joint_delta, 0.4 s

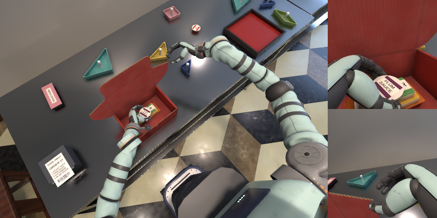R joints 44 54 -22 88 89 -53 73, 614 -232 227, 22 82 -53, 97 -26 0, 24, tips 13 21 104, 18 58 105, 3 57 105. L joints 49 31 -53 90 45 -43 93, 549 -20 67, 6 -72 -69, -100 0 -9, 46, tips 13 -5 104, 18 -66 105, 5 -61 105. Torso joints 367. Base. Camera 255 93 826, 30 -24 -92, -63 -77 -1

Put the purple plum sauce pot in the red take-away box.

R500501500501500500501501t500499500i500500500m500500501 L500500500500502499501524t500506500i500489500m499479500
